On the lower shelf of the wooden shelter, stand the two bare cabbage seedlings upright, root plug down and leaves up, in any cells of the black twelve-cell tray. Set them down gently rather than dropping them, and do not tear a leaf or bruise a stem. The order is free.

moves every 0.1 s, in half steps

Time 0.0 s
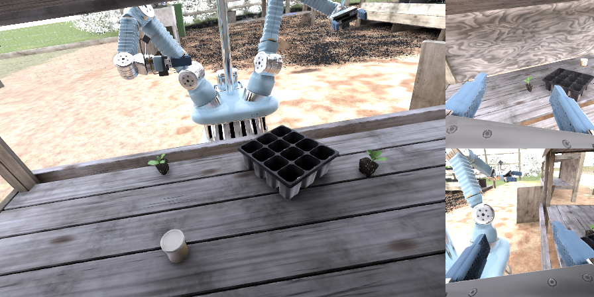C536 R462548462596508526527485405094e407506518 L633541507486507401406530516094e568505574

R500498500 L500498500
L498504488
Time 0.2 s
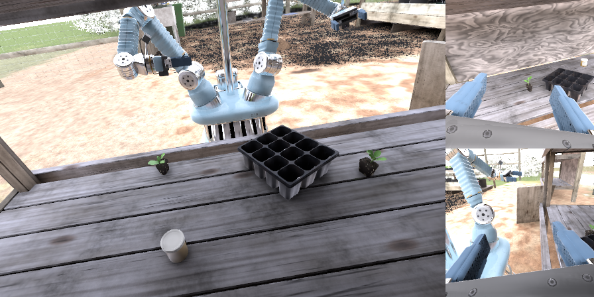C536 R462548462596508526526485405094e407506518 L633541507486507401406530516094e568505574

L497512465503500501486
L492526440507502501500
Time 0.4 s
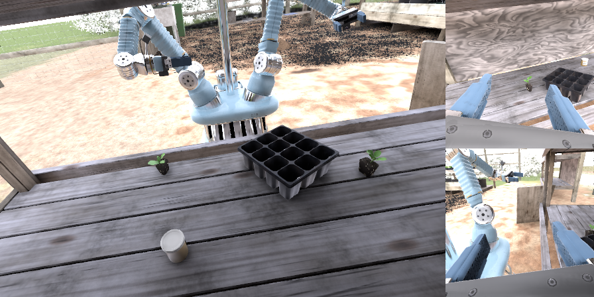C536 R462548462596508525526485405094e407506518 L632543503485508401406529516080e569505573

L487540420514504501487
L482550411523506503500
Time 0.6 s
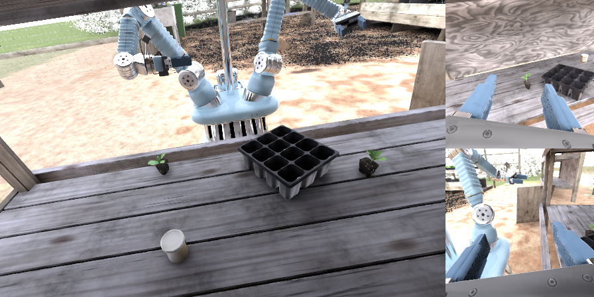C536 R462549462596508525526485405094e407506518 L631548494483514402406528520067e570504570

L480558411531508501487
L478562416536508498500
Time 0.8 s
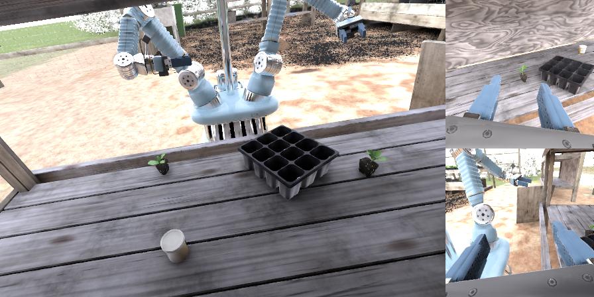C536 R462549462596508525526485405094e407506518 L629554485480524405407525526054e572503565

L477562419537510493488
L481562421536510491500
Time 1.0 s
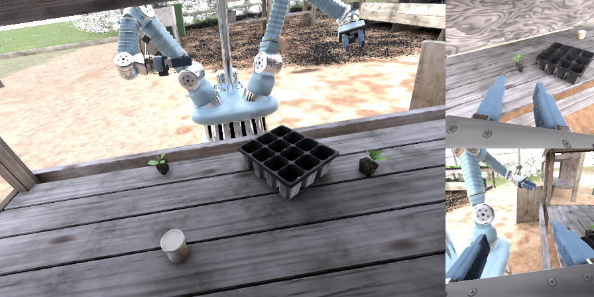C536 R462549462596508525526485405094e407506518 L626560477478537410408524532042e574502561

L485560424536508487488
L485558424534508483500
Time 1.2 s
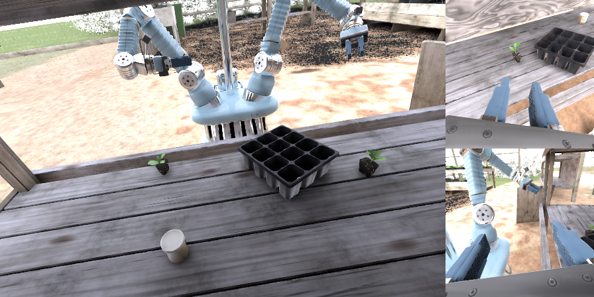C536 R462549462596508525526485405094e407506518 L625567469477549416411523538030e577502556

L486556425531510478490
L488554426529510474500
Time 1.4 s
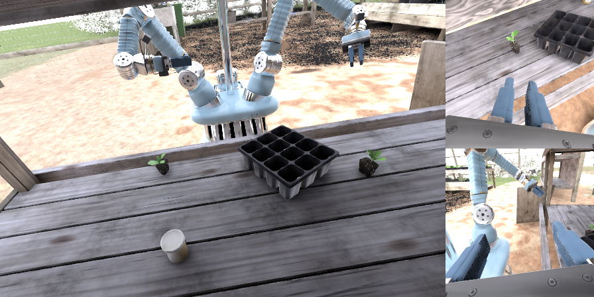C536 R462549462596508525526485405094e407506518 L623573461478559423414526544020e579502551

L489552428527508471500
L489548428522508469500
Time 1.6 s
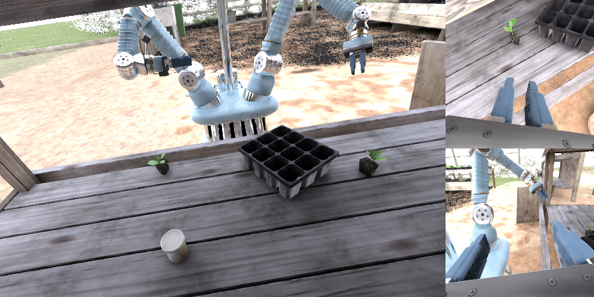C536 R462549462596508525526485405094e407506518 L622579454482568429418530549020e581502546

L488546426519510469500
L486544425515510466500
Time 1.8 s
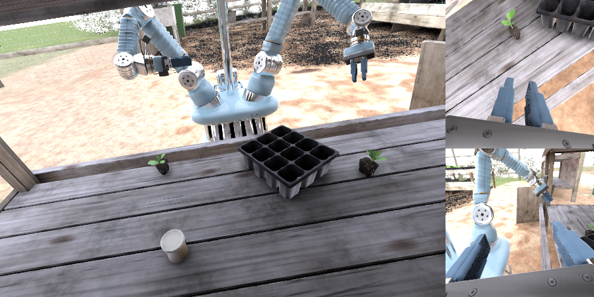C536 R462549462596508525526485405094e407506518 L621584446487574434424535555020e583502540

L486540425512508464500
L482538423508508461500
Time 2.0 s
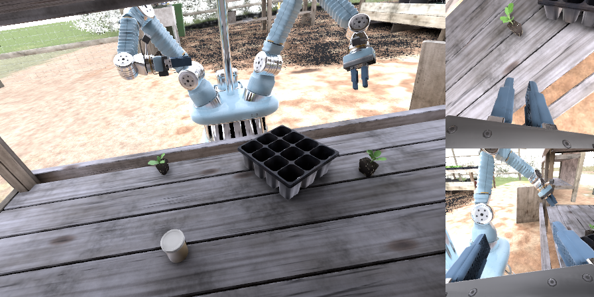C536 R462549462596508525526485405094e407506518 L619588439495578437431542558020e584503535

L478534420505510460500
L476530420501510461500
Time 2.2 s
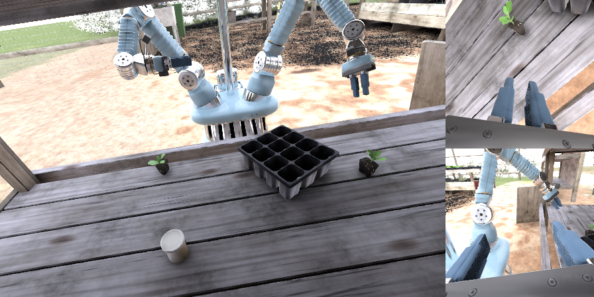C536 R462549462596508525526485405094e407506518 L617592430503579439439550562020e585503529

L473526419495508462500
L468522415490508462500
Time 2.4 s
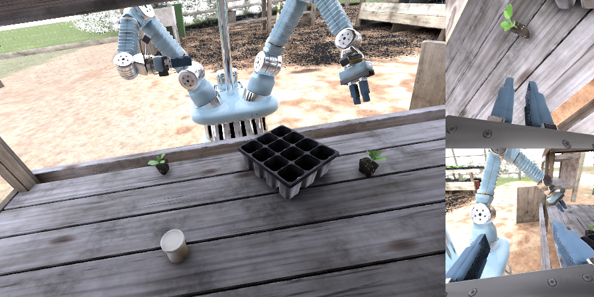C536 R462549462596508525526485405094e407506518 L614595422511577437448558562020e585504523

L463518410487510464500
L461514410483510466500
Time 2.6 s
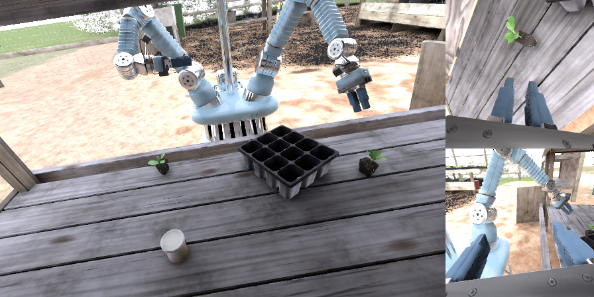C536 R462549462596508525526485405094e407506518 L610597413518572433458567561020e582505515

L459514406481510467500
L461520410482508471500
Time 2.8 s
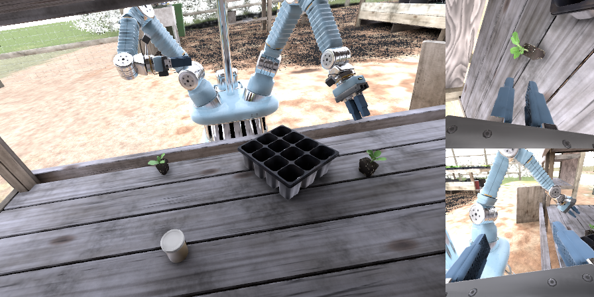C536 R462549462596508525526485405094e407506518 L606599403522566428468575558020e576506505

L469534416484506479500
L483540436488504486500
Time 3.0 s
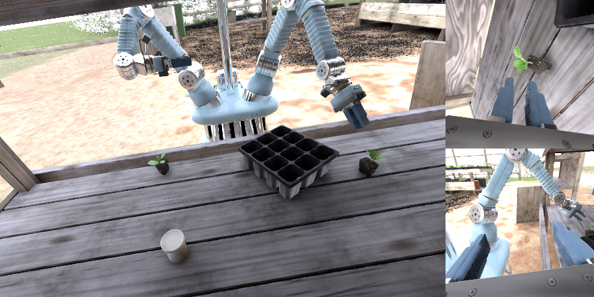C536 R462549462596508525526485405094e407506518 L603603395525561425474579555020e571509495

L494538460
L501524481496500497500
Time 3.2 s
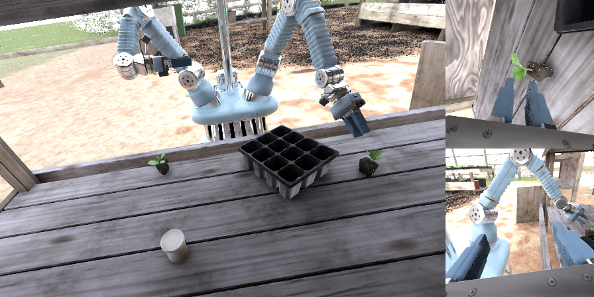C536 R462549462596508525526485405094e407506518 L602607392526559424475580554020e569513489

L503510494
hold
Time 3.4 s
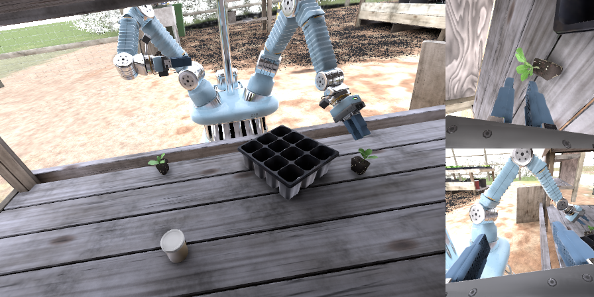C536 R462549462596508525526485405094e407506518 L602608391526559423475581554020e569514487

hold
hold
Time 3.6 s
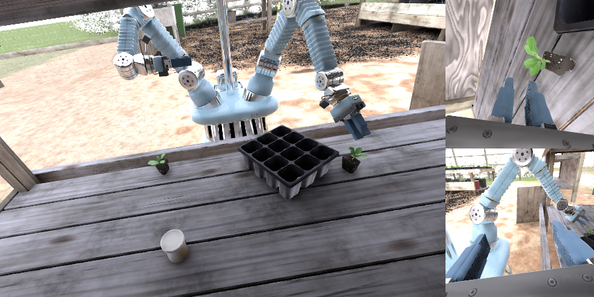C536 R462549462596508525526485405094e407506518 L602608391526559423475581554020e569514487

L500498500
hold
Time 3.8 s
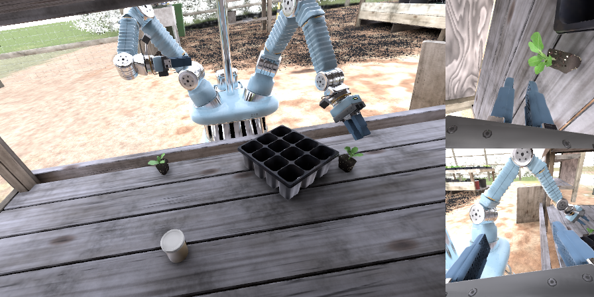C536 R462549462596508526526485405094e407506518 L602608391526559423475581554020e569514487

L500492500
L501472502
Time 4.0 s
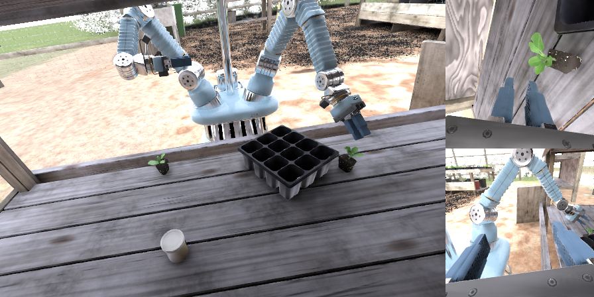C536 R462549462596508526526485405094e407506518 L602607391526559423475581554020e569514487

L499450503
L497428504
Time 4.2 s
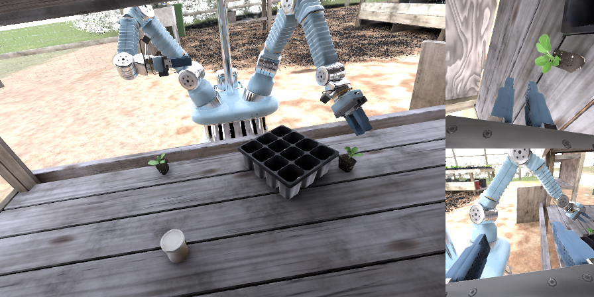C536 R462549462596508526527485405094e407506518 L602602391526559423475581554020e569512490

L488426507500498500500
L463456523500494500500
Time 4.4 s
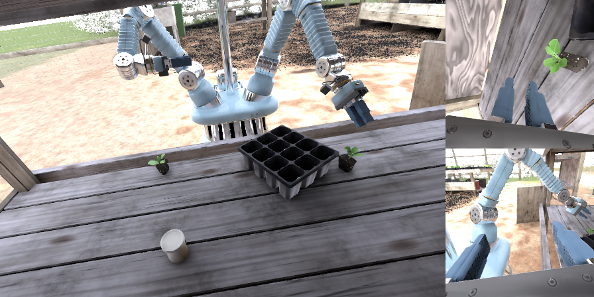C536 R462549462596508526527485405094e407506518 L601595392526559423475581553020e567509494

L436498538500490500500
L431538536500488500500
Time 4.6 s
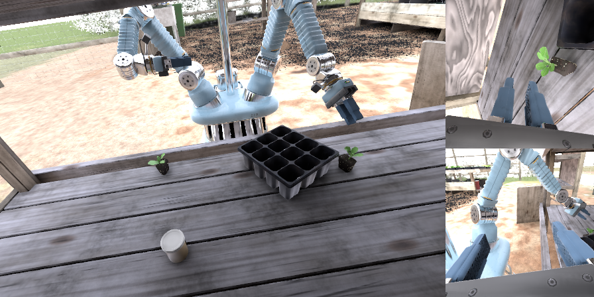C536 R462549462596508526527485405094e407506518 L593596396529559424473581552020e560507496

L446562526500488500500
L470564508500492500500
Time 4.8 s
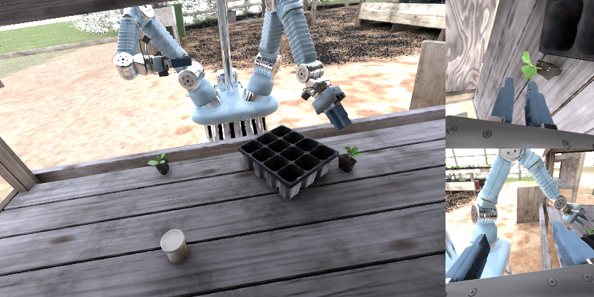C536 R462549462596508526527485405094e407506518 L589603398532559426471581551020e553508493

L489550497500496500500
L500526496
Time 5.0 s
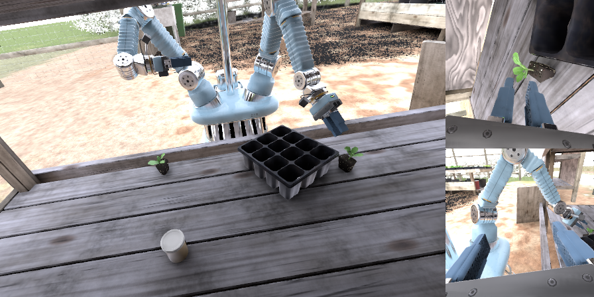C536 R462549462596508525526485405094e407506518 L588608397533559426470581551020e551510489

hold
hold
hold
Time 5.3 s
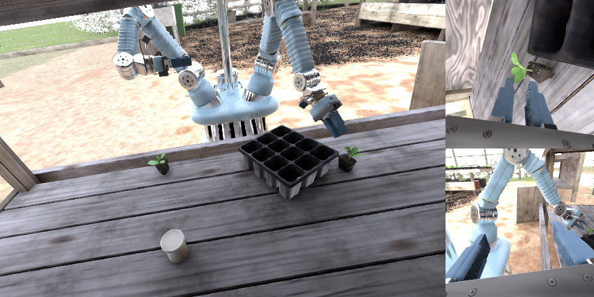C536 R462549462596508526526485405094e407506518 L588608397533559426470581551020e551511488

hold
L500498500
L501496502
L501494502
Le490500499
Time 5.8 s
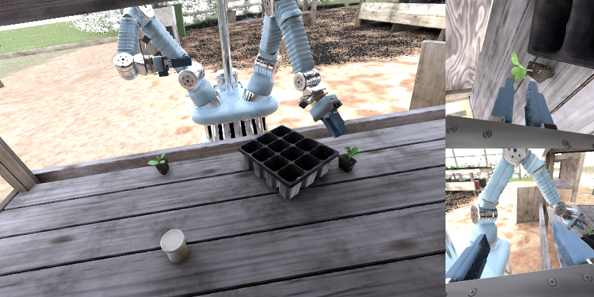C536 R462549462596508526526485405094e407506518 L588608397533559426470581551020e552511488

hold
hold
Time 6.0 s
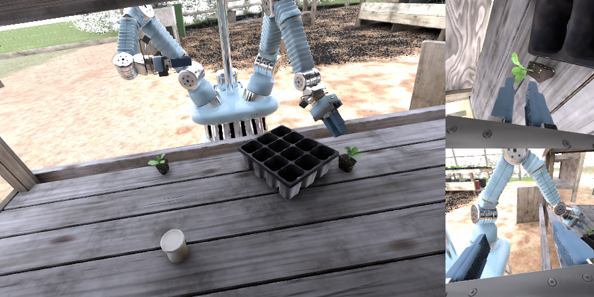C536 R462549462596508525526485405094e407506518 L588608397533559426470581551020e550511488

hold
L506514490
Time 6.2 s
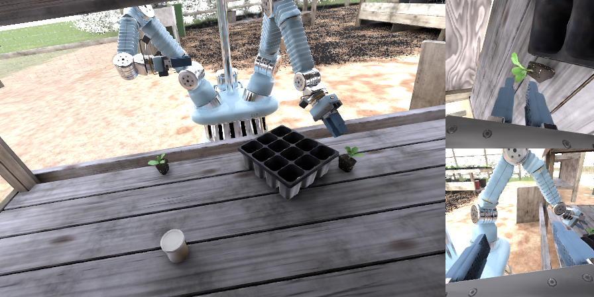C536 R462549462596508526526485405094e407506518 L588608397533559426470581551020e550511488

L511530478
L514538472
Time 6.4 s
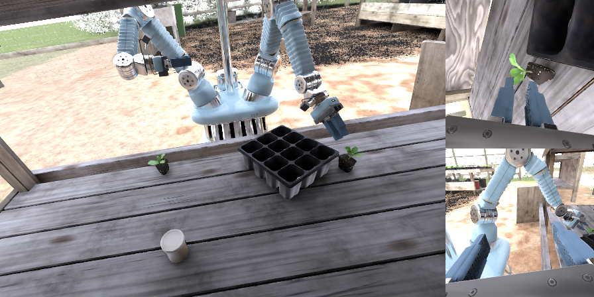C536 R462549462596508525526485405094e407506518 L589611395533559426470581551020e551513485

L516532471
L515524473
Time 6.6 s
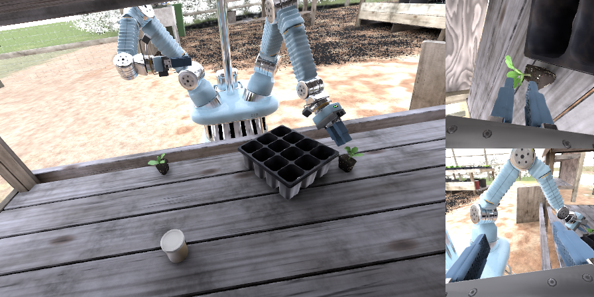C536 R462549462596508525526485405094e407506518 L591615392533559426470581551020e552517481

L512516477
L507508487
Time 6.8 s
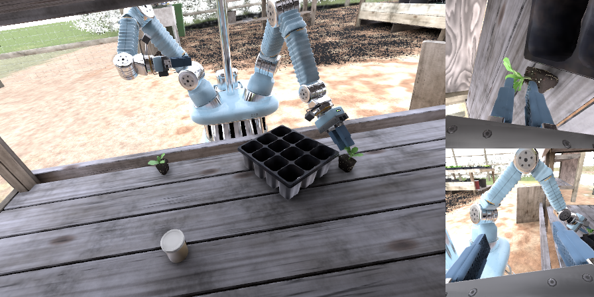C536 R462549462596508525526485405094e407506518 L592617389533559426470581551020e553519478

hold
hold
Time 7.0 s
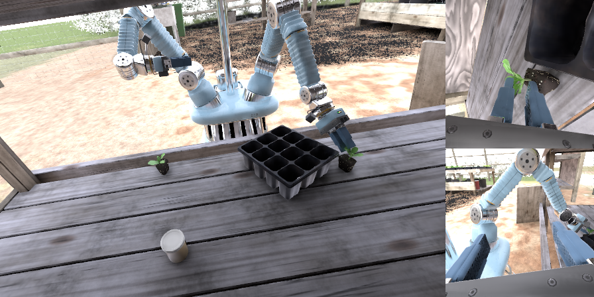C536 R462549462596508525526485405094e407506518 L592617389533559426470581551020e553520478

L501498502498498501497
hold
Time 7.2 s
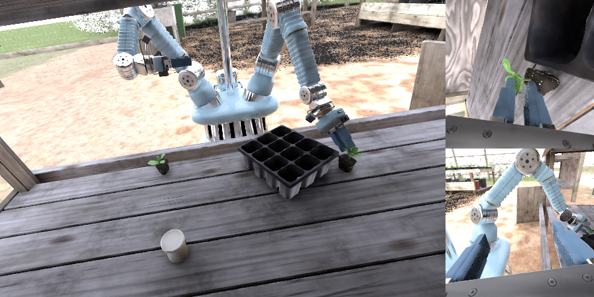C536 R462549462596508526526485405094e407506518 L592617389533558426470581550017e553520477

L500498500499500498497
hold
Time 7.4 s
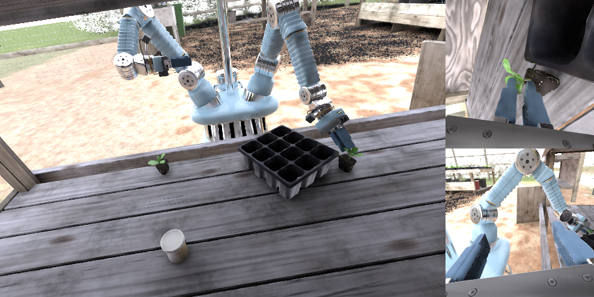C536 R462549462596508526526485405094e407506518 L592617389533558426470581550015e553520477

L500498500500500500497
hold
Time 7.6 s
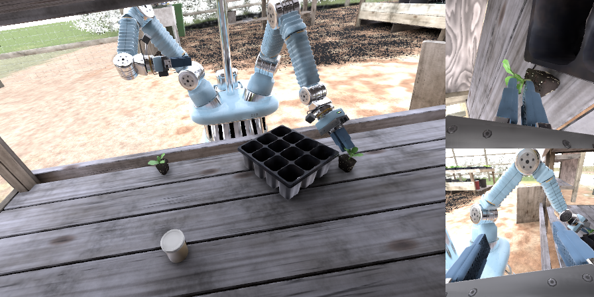C536 R462549462596508526526485405094e407506518 L592618388533558426470581550012e553520477

L501498502500500500497
hold
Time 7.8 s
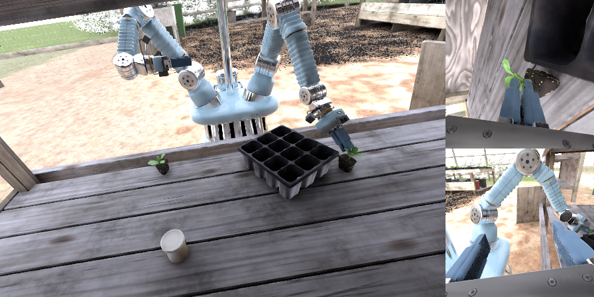C536 R462549462596508526526485405094e407506518 L592618389533558426470581550007e553520477

L501498502500500500497
hold
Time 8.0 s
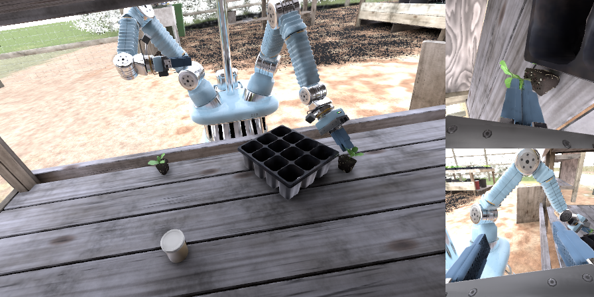C536 R462549462596508526526485405094e407506518 L592618389533558426470581550005e553520477

L500494500
L501476502
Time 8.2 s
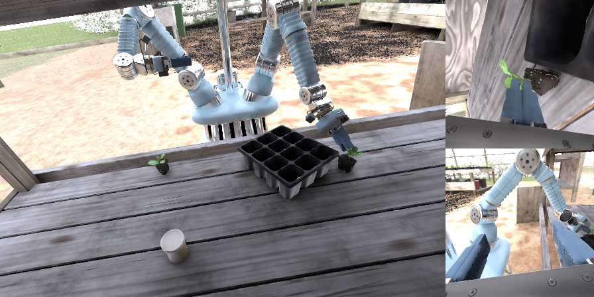C536 R462549462596508526526485405094e407506518 L592617389533558426470581550005e553520477

L501452502
L498426501500506500506
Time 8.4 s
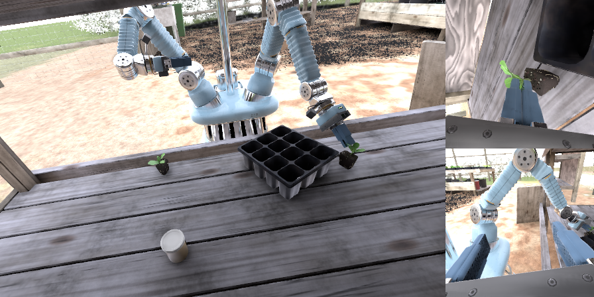C536 R462549462596508526527485405094e407506518 L592612389533558426470581551005e553517480

L496410500500512500500
L489410497500524500500
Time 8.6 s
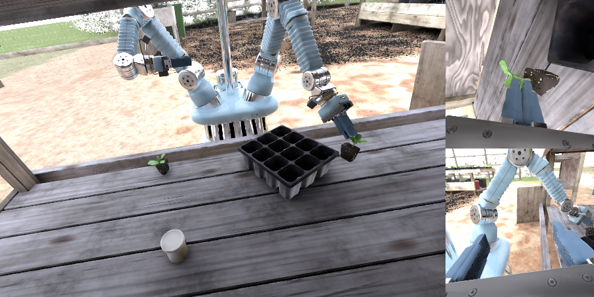C536 R462549462596508526527485405094e407506518 L591603389529558424473581552005e555513485

L483420494500534500500
L473434488498538501500
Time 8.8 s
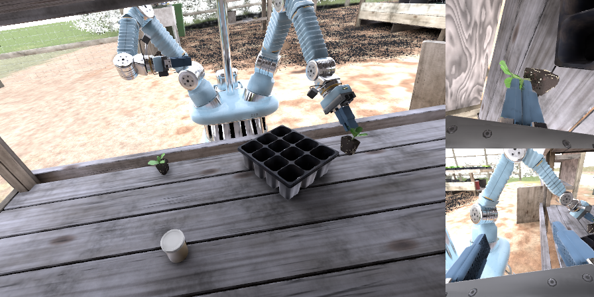C536 R462549462596508526527485405094e407506518 L589596388519559421480581555005e562509492

L460442481498540501500
L448458477500542500500
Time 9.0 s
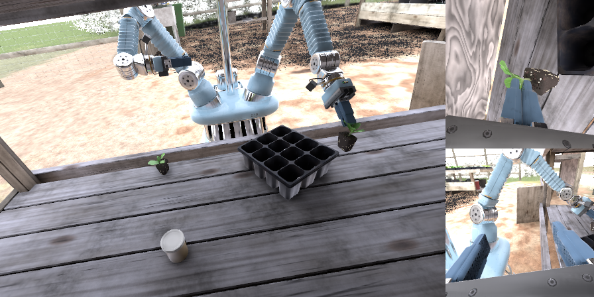C536 R462549462596508526526485405094e407506518 L585591386508559419488581557005e570508496

L439470472500542500500
L433484471498540501500
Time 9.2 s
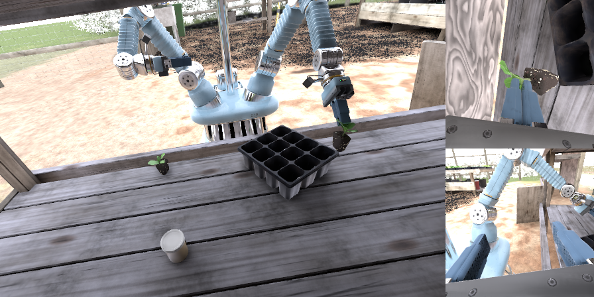C536 R462549462596508526526485405094e407506518 L578589383497559419496581559005e578510498

L429492471498540501500
L429498471498540501500
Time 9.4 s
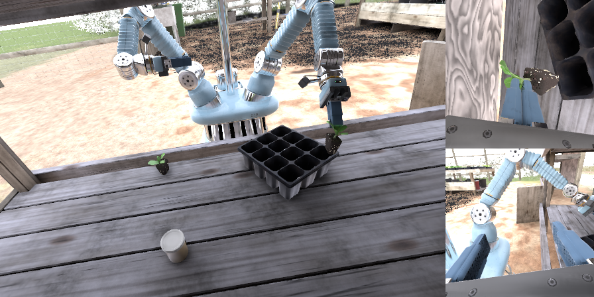C536 R462549462596508525526485405094e407506518 L571588380486559420504581559005e585514497

L431500472499540503500
L431500472499540503500
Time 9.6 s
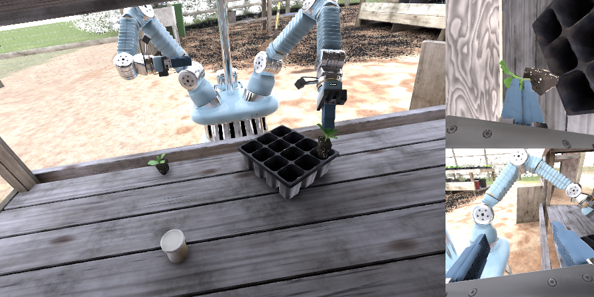C536 R462549462596508525526485405094e407506518 L565589377476559423512581558005e591519495

L432498474498540501500
L431498472498540501500
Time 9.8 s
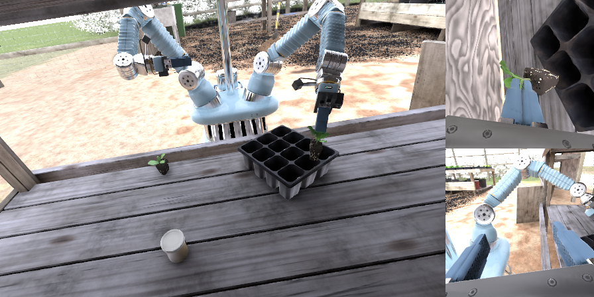C536 R462549462596508525526485405094e407506518 L558589374465559427520581555005e597526491

L432500474499540503500e539586451
L430500473499538503500e522586444
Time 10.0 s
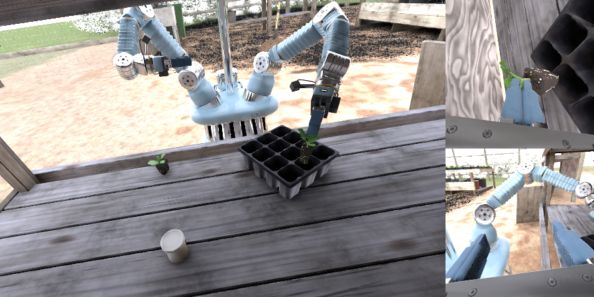C536 R462549462596508525526485405094e407506518 L551589371455559433527581552005e601534487

L430502473498534501500
L438506475498524501500
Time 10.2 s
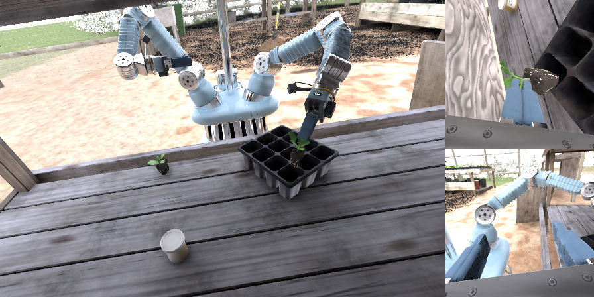C536 R462549462596508525526485405094e407507518 L544590369448559438533581549005e601542481

L453508481
L474504490
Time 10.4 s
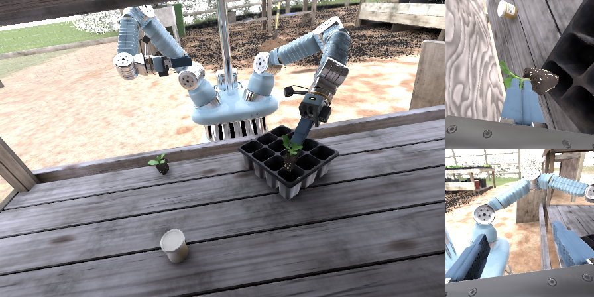C536 R462549462596508525526485405094e407507518 L539591367446558439534581548005e599545477

L489500497500500500500
R500496504
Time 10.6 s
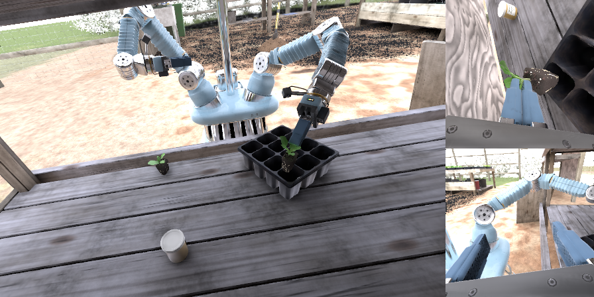C536 R462549462596508525526485405094e407507518 L539591367446558439534581548005e598545477

hold
hold
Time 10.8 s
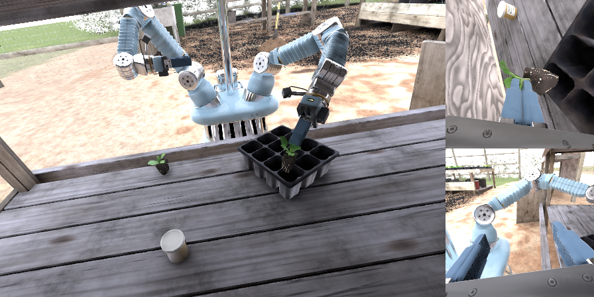C536 R462549462596508525526485405094e407507518 L539591366446558440534581548005e598545476

hold
L507516501
